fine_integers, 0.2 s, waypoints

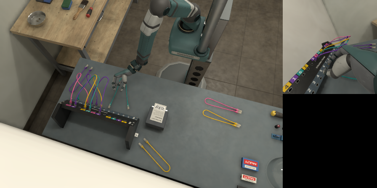R 364 538 1001, -10 93 -35, 99 11 0, 12, tips 15 28 124, 16 66 125, 7 43 74. Base. Camera 27 933 2090, 16 -34 -93, -95 -30 -5
36382,53837,100126,-13742,-15316,-9566,1154,1494,2816,12388,1551,6611,12537,657,4328,7389,0,0,0

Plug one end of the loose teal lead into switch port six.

36489,53829,96936,-13742,-15328,-9594,1105,1511,2823,12389,1550,6567,12544,653,4335,7408,63,0,-6
